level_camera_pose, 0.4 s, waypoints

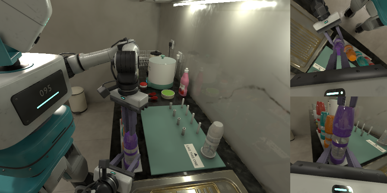R -46 532 404, 32 35 88, 94 0 -34, 53. L -47 386 402, 1 100 0, -80 1 60, 14. Base. Camera 589, 1 51 86, 100 -3 0
R489633351532535588594500466053 L488596351501600500420501560014 B500500500

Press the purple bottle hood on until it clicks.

R489633351532535588594500466074 L488587355500600500420500560054
